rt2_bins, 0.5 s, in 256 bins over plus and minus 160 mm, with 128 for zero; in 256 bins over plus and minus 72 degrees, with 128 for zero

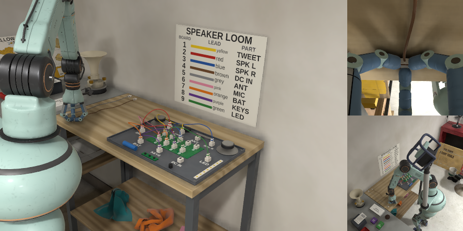R 295 311 1, -8 0 -100, -47 -88 4, 8, tips 0 -14 132, 10 7 132, -8 5 129. Base. Camera -412 -900 603, 69 61 -39, 67 -74 2

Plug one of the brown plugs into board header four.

0 132 127 164 128 128 131 255 128 128 128 128 128 128 128 128 128 128 128 128
